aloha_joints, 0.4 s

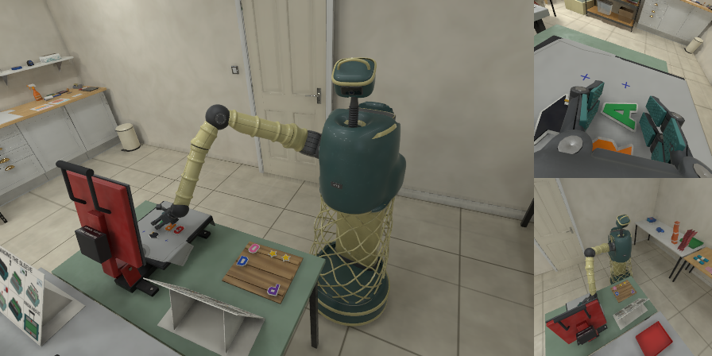R joints 128 29 -9 91 -104 -48 -44, 768 -745 154, 15 -79 -59, -98 -19 0, 70. Torso joints 630. Base. Camera 1267 528 1149, -61 -57 -55, -62 78 -11
[2.241, 0.512, -0.156, 1.582, -1.817, -0.832, -0.766, 0.63, 0.630, 0.000, 0.000, 0.000]

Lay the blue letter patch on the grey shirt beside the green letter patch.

[2.287, 0.511, -0.155, 1.590, -1.777, -0.857, -0.813, 0.63, 0.629, 0.000, 0.000, 0.000]
